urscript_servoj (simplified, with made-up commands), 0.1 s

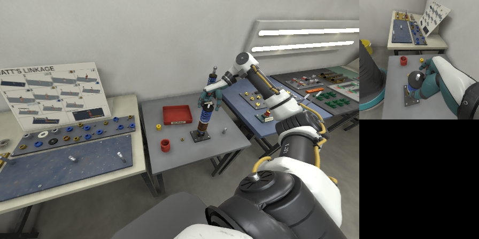R joints 25 75 93 117 -93 -25, 402 -424 246, -30 30 -91, 70 71 0, 48, tips 15 4 125, 15 90 125, 6 44 74, -10 40 66, -21 39 59. Torso joints 278. Base. Head -32 43. Camera 105 -50 636, 56 -39 -74, -53 -85 4
servoj([0.4439, 1.3070, 1.6226, 2.0371, -1.6274, -0.4372])
rq_move(128)
set_thumb([0.015, 0.004, 0.125])
set_index([0.015, 0.090, 0.125])
set_middle([0.006, 0.044, 0.074])
set_ring([-0.010, 0.040, 0.066])
set_little([-0.021, 0.039, 0.059])
set_torso([0.278])
set_base([0.000, 0.000, 0.0000])
set_head([-0.5601, 0.7492])

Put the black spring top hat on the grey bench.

servoj([0.4446, 1.3067, 1.6223, 2.0362, -1.6277, -0.4361])
rq_move(134)
set_thumb([0.015, 0.006, 0.124])
set_index([0.015, 0.085, 0.125])
set_ring([-0.010, 0.040, 0.067])
set_base([0.000, 0.000, -0.0001])
set_head([-0.5583, 0.7493])
